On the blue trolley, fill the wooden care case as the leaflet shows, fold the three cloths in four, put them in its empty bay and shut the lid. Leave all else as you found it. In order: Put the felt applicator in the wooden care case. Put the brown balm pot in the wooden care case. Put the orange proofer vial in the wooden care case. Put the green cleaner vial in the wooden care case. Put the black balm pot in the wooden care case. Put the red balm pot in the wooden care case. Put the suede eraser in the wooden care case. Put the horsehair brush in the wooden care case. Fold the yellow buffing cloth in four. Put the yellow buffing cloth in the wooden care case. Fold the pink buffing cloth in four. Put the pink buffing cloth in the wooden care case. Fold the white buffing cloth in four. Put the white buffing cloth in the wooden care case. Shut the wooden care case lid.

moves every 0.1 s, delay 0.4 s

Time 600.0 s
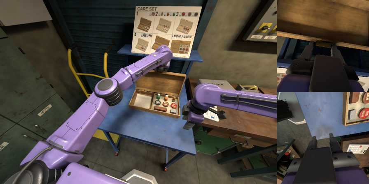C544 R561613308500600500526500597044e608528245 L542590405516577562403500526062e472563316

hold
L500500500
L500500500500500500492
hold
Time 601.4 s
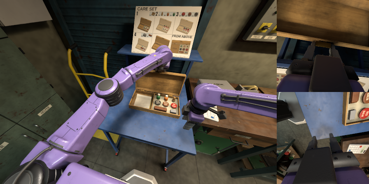C544 R561613308500600500526500597044e608528245 L542590405516576562403500526050e471563316

L495496478504501499500
L494497476505501499500
L493498474505501499500e471500506
L493499472505501499500e471501504
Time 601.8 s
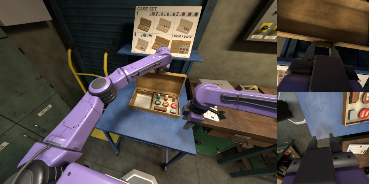C544 R561613308500600500526500597044e608528245 L541589401517573566403500525050e462564319

L493501472505501499500e474501503
L493502472506501498500e475499502
L493503473506500499500e477500501
L493504473505500499500e481501501
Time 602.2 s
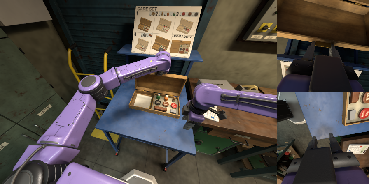C544 R561613308500600500526500597044e608528245 L538588393519568571403500526050e451563322

L493506474505500499500
L494506475505501499500
L494507477505501499500
L495507480504501499500
